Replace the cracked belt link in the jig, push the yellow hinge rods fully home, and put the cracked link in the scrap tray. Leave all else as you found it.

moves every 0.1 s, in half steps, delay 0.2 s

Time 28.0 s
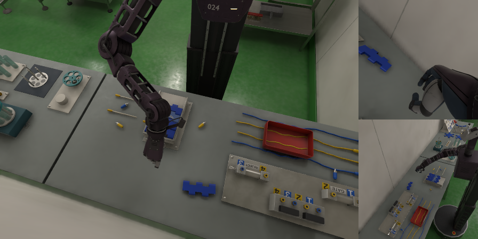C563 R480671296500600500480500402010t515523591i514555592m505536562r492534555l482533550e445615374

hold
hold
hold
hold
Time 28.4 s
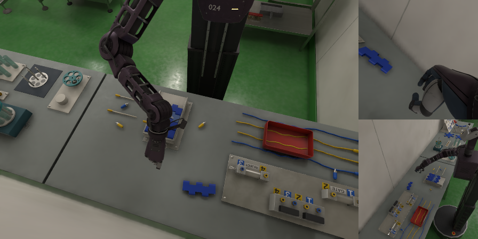C563 R479671297500600500480500402010t515523591i514555592m505536562r492534555l482533550e445615374

hold
hold
hold
Rt500499501i500502502
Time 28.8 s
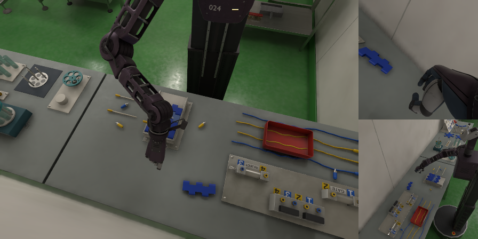C563 R480671296500600500480500402010t515523591i514555592m505536562r492534555l482533550e445615374

Rt500493508i498509509
Rt500481513i498522513
Rt501472512i499529510
Rt500475506i500524503
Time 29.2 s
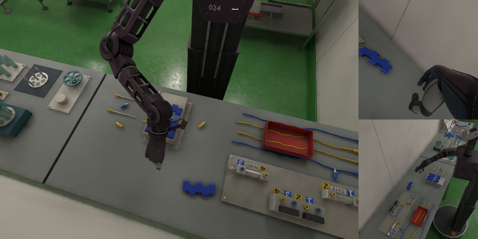C563 R479671296500600500480500402016t515520595i513561598m505536562r492534555l482533550e445615374

Rt499484500
Rt497492499
Rt498496499
hold
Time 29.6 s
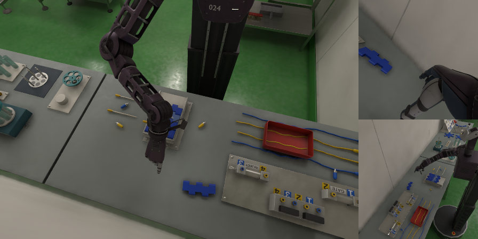C563 R479671296500600500480500402057t514492604i513588604m505536562r492534555l482533550e445615374

hold
hold
R498502523498500495500t500511501i500486501
R493504545496502488500t500513501i500484501
R488508570495504481500t500512501i500485501
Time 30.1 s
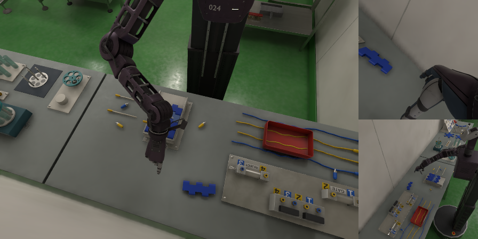C563 R480671296500600500480500402060t513489603i513589604m505536562r492534555l482533550e444615375

R487510583496504477500i500494500
R484512590495504474500t500503499i500494500
R485514593495504474500t500503498
R483514592492504476500t500507499
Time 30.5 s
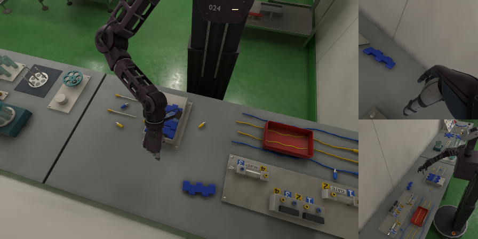C563 R477673309512599497478499402038t513503606i513572605m505536562r492534555l482533550e436615389

R486514591492504476500t500505500i500492500
R484514590495504474500i500499500
R484514590495504474500t500506500i500494500e470462576
R485514589495504474500t500502500i500503500
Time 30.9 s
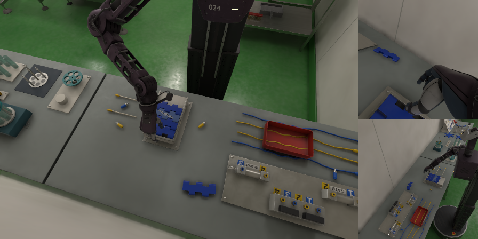C563 R474675326528596491475499403029t513509604i513565605m505536562r492534555l482533550e429611406

R489514584494502476500i500503500
R499520568495502479500
R510526551498502484500
R520530525499502491500
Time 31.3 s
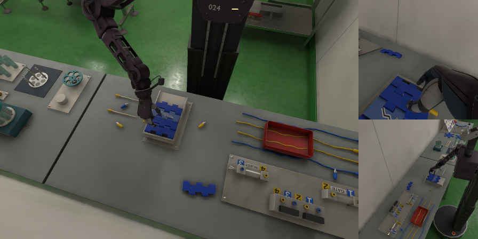C563 R472678342543589488473499404027t513511605i513567605m505536562r492534555l482533550e425605419

R523526507
R519516496
R508508497500500500500
hold
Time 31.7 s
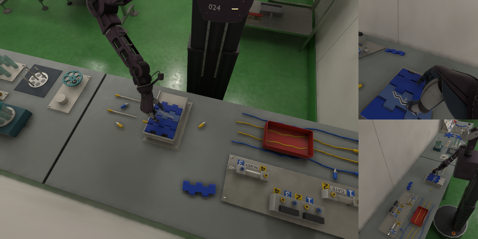C563 R475683347548587486472500404028t513511605i513568605m505536562r492534555l482533550e428610422

hold
hold
R506510500
R512520502
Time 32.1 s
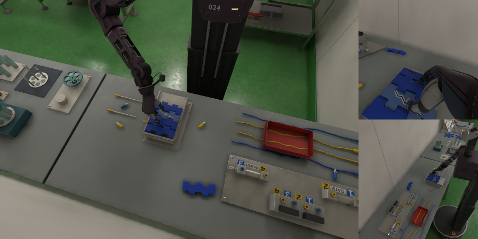C563 R475683347548587486472500404028t513511605i513568605m505536562r492534555l482533550e429610422

R513520510
R511510517
R510506523
R508506523
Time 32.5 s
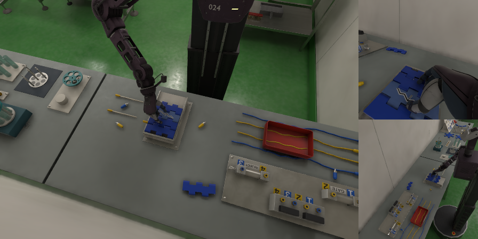C563 R477686348548587486472499404029t513511605i513569605m505536562r492534555l482533550e430612423

R508506523i499498500
R508508524t499499500i499497500
R510510525
R510514525502502501500i499496500
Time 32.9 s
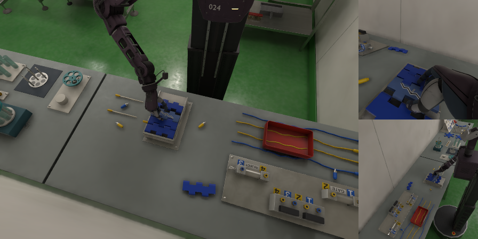C563 R478686352548586485472499404028t513512604i513570605m505536562r492534555l482533550e431612427

R509514521502504501500i500498500
R507516522502508501500t497496500e512508520
R504516519503518499500i499497500
R500508511500528500500
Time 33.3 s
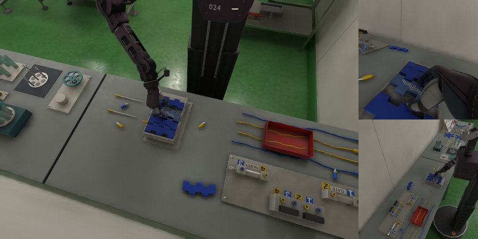C563 R479687356547587485470500405027t514513604i513568605m505536562r492534555l482533550e433613431

R499500508500534500500t500499500i500500501
R497500507500534500500t501501500i501501500
R498500506500528500500
R497500503500522500500
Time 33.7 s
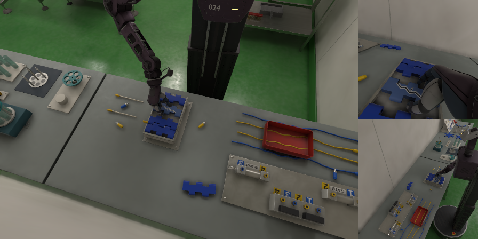C563 R479688358544587476452500412029t512510604i512567606m505536562r492534555l482533550e438617438

hold
hold
hold
hold
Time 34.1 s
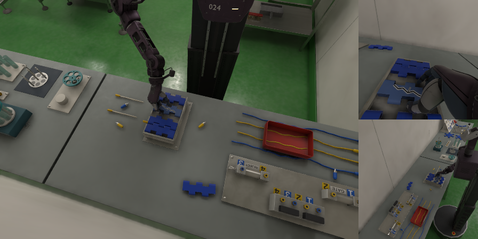C563 R478688359542586472444500417029t513511604i513568605m505536562r492534555l482533550e441619441

hold
hold
R503502497
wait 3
Rt500505500i500495500
hold
Rt500505500
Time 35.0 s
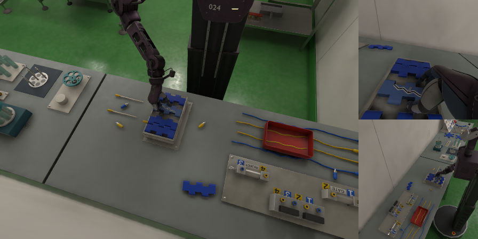C563 R478688358542586472444500417028t513511604i513567605m505536562r492534555l482533550e442619440

Rt500504500i500496500
Rt500504500i500496500
Ri499496500
Rt499504500i499496500
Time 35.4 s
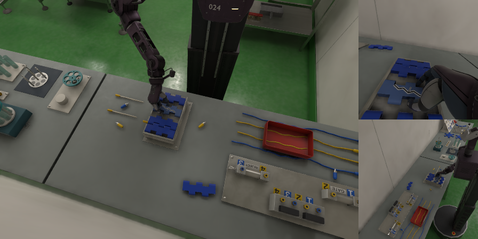C563 R478688358542586472444500417020t513516604i513562605m505536562r492534555l482533550e442619440

Rt499504500i499496500
Rt499504500i500495500
Rt499505500i500495500
Rt499502500i500499500
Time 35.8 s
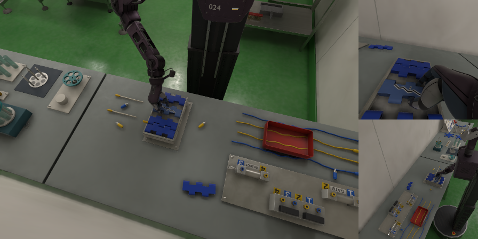C563 R478688358542586472444500417015t513520605i512557605m506536562r492534555l482533550e442619440

Rt500511497i502489497m500500499r500500499l500500499
Rt502522493i504479492m500500498r500500497l500500498
Rt502525491i505475490m500500497l501500498
Rt500516495i502483494m500500497l501501498
Rt500513496i502486496m500500497r500500498l501501498
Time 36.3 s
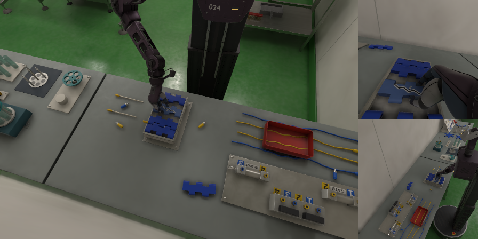C563 R478689358542586472444500417011t514522604i512555605m506536560r492534553l482533548e442619440

Rt500512496i502488496m500500497r500500498
Rr500500498l500500498
Rm500500497r500500498l500500498
Rt501513497r500500498
R500488500
R500472500m500501498r499501498l500500498
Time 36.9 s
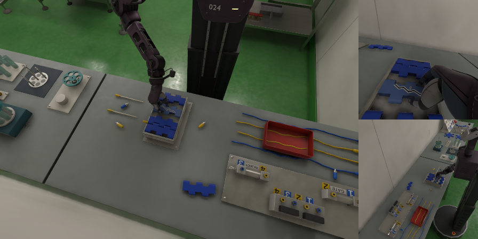C563 R478689358542587472444500417012t513521604i513555605m506536555r492534550l482534545e442619440

R509456488
R528450468
R548458442
R567474421t501515496i502487496r500501499l500501500
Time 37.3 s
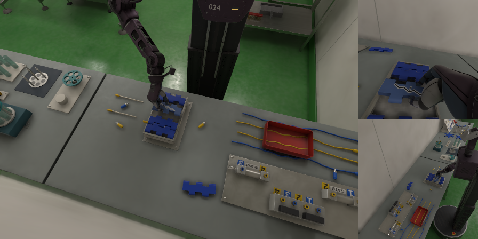C563 R480682356541587472444500417012t513521604i513555605m506537553r491535548l482534543e439618439

R577490408t501518495i503484495e548572422
R581496403t502520493i504481493r500501499e559574415
R581496403t502523492i504478491e564566411
R580496405t503525491i503475490e571558412
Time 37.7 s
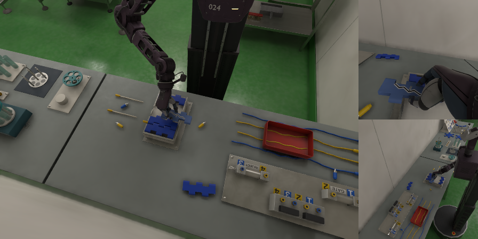C563 R493679341541587472444500417012t513522604i514555605m506537553r491536547l482535543e447630426

R579498406t503527489i502472487e573548411
R579502406t504527489e576538409
R570522420t505528489i502472487e570528424
R550554444t506528489e560520450
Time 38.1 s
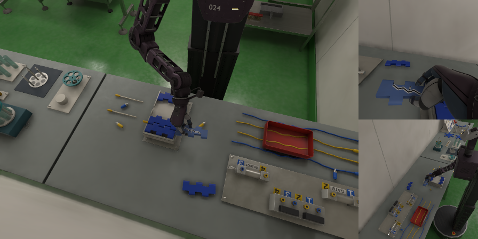C563 R508679323541587472444500417011t512523604i515555605m506537553r491536547l482535543e461640409

R527574470e545514477
R511574489e533508493
R503562499e522506500
R501550503e516506502
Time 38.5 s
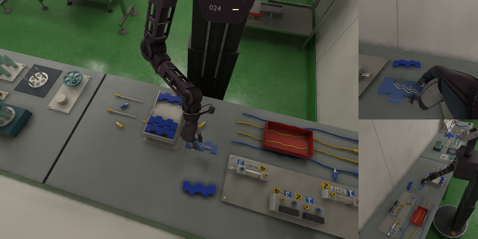C563 R514690315542587472444500417011t514522604i514554605m506537553r491536547l482535543e471643402

R501534503e511504500
Rt503521493i502480493l500500499
Rt503513497i501488497m500501499
hold
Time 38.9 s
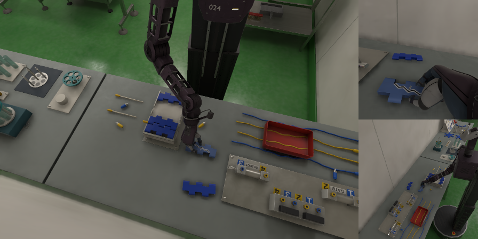C563 R514697315542587472444500417011t514522604i513555605m506537553r491536547l482535543e473643402

Ri502487496
Rt501510497i501490497
Rt500504499i500497499
Rt499499500i500501500
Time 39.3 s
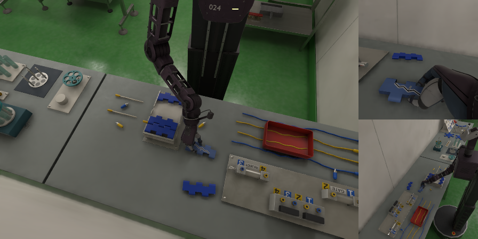C563 R514697315542587472444500417012t515522605i512555605m506538552r491536547l481535542e473643402

Rt499497500i500503500
Rt500495500i500505500
Rt499485499i501516499m500499504r500499504l501498502
Rt498487500i500514500m500499505r500499503l501498504
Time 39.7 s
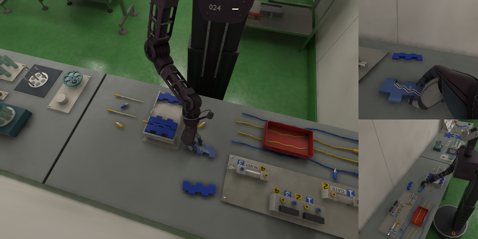C563 R514697315542586472444500417017t515519605i512559605m506538552r491536547l481535542e473643402

Rt498492500i500509500m500498507r500498506
Ri500501500m500499506r500500503l500500505
Ri500499500r500500503
R503494499m500500503r500500502l500500503
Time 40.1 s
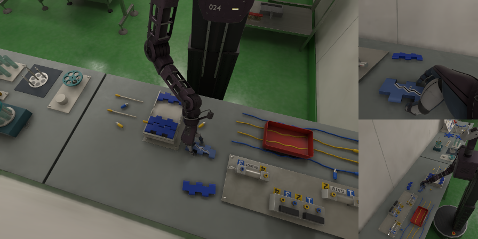C563 R514697315542586472444500417034t513507604i512571605m506536559r492534552l482533547e473643402

R503466499
R501434496r500500502
R501406486499498502500
R502402467501496503500r500500501e475486458
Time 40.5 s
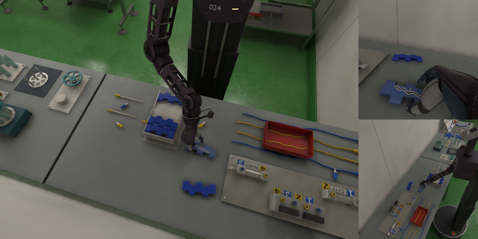C563 R515692315542586472444500417033t513507604i513571605m506536562r492534554l482533549e472643402

R506434429502490505500e489480423
R508476396506486507500
R510506375505482508500
R510516375505482508500
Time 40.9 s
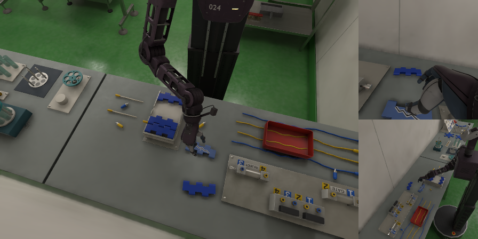C563 R515679304540588475448500414033t513507604i513571605m506536562r492534555l482533549e470640390

R509528383503486508500
R506540395502490505500
R507548417
R505546438
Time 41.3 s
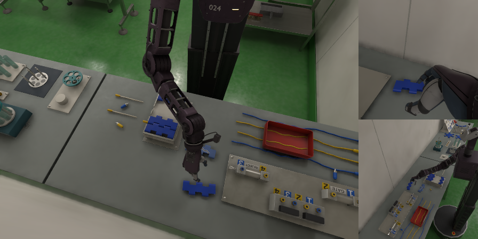C563 R516684281539590482457500410033t513507604i513571605m506536562r492534555l482533550e479632370

R504530467
R502514488
hold
R501500503
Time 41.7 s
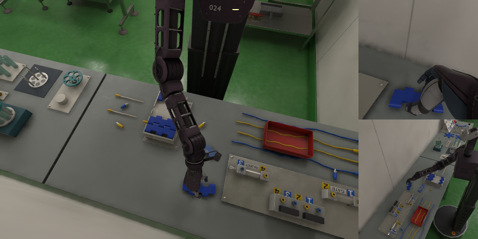C563 R517690273538591482458500409033t513507604i513571605m506536562r492534555l482533550e487627361

hold
R501508503500498500500
R501522503
R500534504
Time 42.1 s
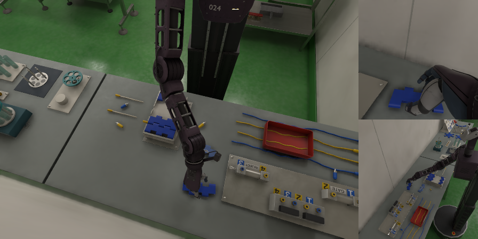C563 R517691273538591482458500409033t513507604i513571605m506536562r492534555l482533550e487627361

R500536504
R500526504
R501512503
hold
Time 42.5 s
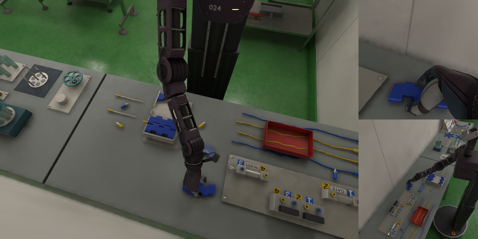C563 R517697273539591482459500409033t513507604i513571605m506536562r492534555l482533550e491626360

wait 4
R501500503
hold
hold
hold
Rt500505500i500495500
hold
Ri500495500
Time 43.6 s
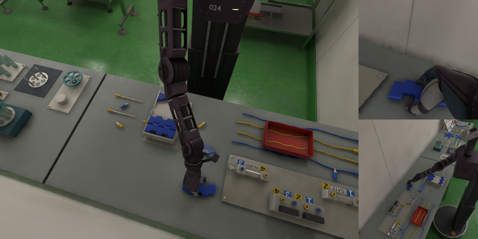C563 R517697274539591482458500409032t513508605i513570605m506536562r492534555l482533550e492626360

Rt499504500i500495500
Rt499504500i500495500
Rt499504500i500495500
Rt500504500i500495500
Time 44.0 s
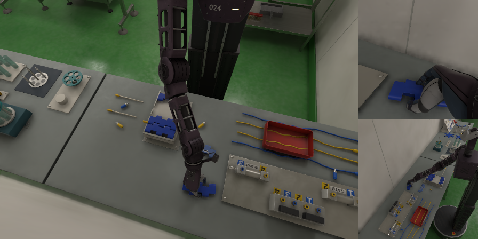C563 R517697274539591482458500409025t513512605i513564605m506536562r492534555l482533550e492626360

Rt500504500i500495500
Rt500505500i500495500
Rt499505500i500494500
Rt499505500i500494500
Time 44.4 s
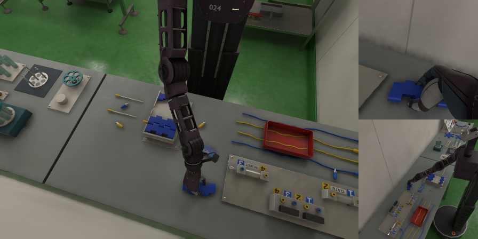C563 R517697274539591482458500409019t513516605i513558606m506536562r492534555l482533550e492626360

Rt499505500i500494500
Rt500506499i501493498
R501500503t501517495i503483494m500500498r500500498l500500499
Rt503528490i505474488m500500497l501500498
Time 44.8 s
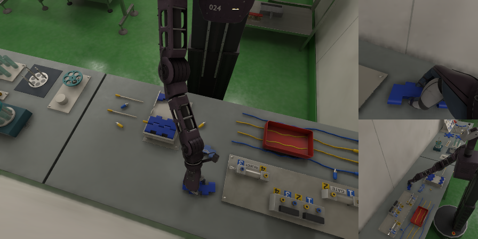C563 R517697274539591482458500409014t513519605i512555606m506536562r492534555l482533550e492626360

Rt502527490r500500498
Rt501517495i502484494m500500497r500500498l501501498
Rt501513497i502488496m500500497r500500498l501500498
Rr500500498
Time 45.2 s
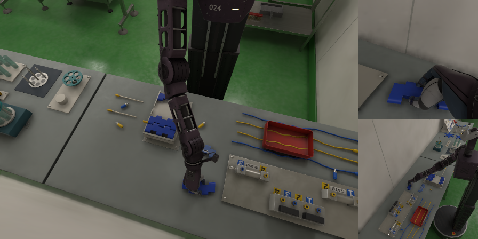C563 R516697274538591482458500409011t513521604i513553605m506536559r492534553l482533548e492626360

Rm500500497r500500498l500500498
Rr500500498l500500498
R504494501500498500500
R505470504500496500500m500500498r500500498l500501498
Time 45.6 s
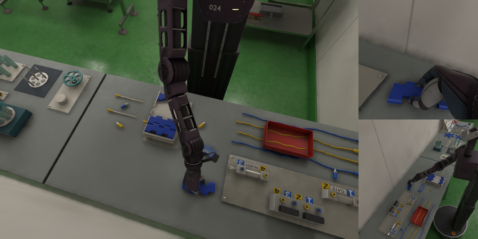C563 R516697274539591482458500409012t513520605i513554605m506537556r492534551l483533546e492626360

R505446510500490500500e441512520
R505448526500478500500e426510525
R510468540500466500500t501516495i502484494m500501499r500501499l500501499e432504521
R516488547500458500500t502519494i503482493e441498518
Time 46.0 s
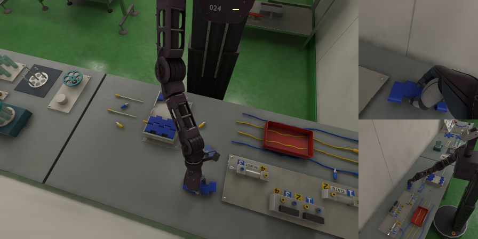C563 R517691275539591484462500407012t513520605i513554605m506537554r492534549l482534543e483628363

R518496548500456500500t502522493i504479492e446492511
R518500548500456500500t502524492i504477490r500501499e451488505
R516500547500458500500t503527490i504474488e454484502
R516498547500458500500t505528489i501473486
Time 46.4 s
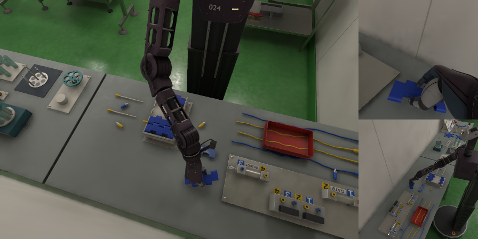C563 R520689284542591495487500401012t513521604i516553606m506538553r492535548l482535543e473627366

R516498547500458500500
R517498545500458500500i505474487
R517500545500458500500
R515498544500458500500
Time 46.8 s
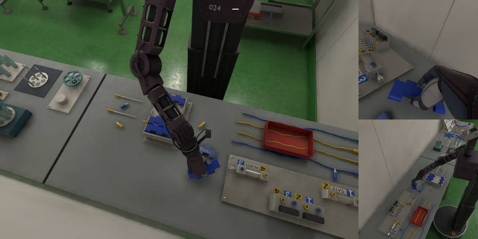C563 R522689293541591506514500401011t514521604i513553605m506538553r492536547l482535543e466624365

R517498545501458498500
R516498547502458501500
R518498548502456501500
R518498548500456500500
